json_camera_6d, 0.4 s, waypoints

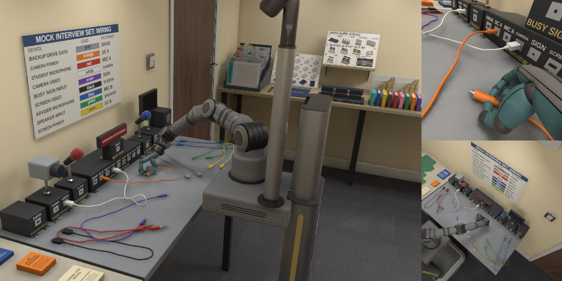R -281 160 1795, 10 98 -19, -97 6 -24, 2, tips 15 28 90, 15 47 92, 6 37 58. Base. Camera 806, 4 -93 -36
{"arm": {"position": [-0.281, 0.160, 1.795], "rotation": [0.226, -0.206, -0.952, -0.969, 0.056, -0.242], "gripper": 0.002, "thumb": [0.015, 0.028, 0.090], "index": [0.015, 0.047, 0.092], "middle": [0.006, 0.037, 0.058]}, "base": [0.000, 0.000, 0.000]}

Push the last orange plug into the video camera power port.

{"arm": {"position": [-0.281, 0.150, 1.791], "rotation": [0.232, -0.205, -0.951, -0.967, 0.059, -0.249], "gripper": 0.000, "thumb": [0.016, 0.036, 0.086], "index": [0.017, 0.040, 0.088], "middle": [0.006, 0.037, 0.055]}, "base": [0.000, 0.000, 0.000]}
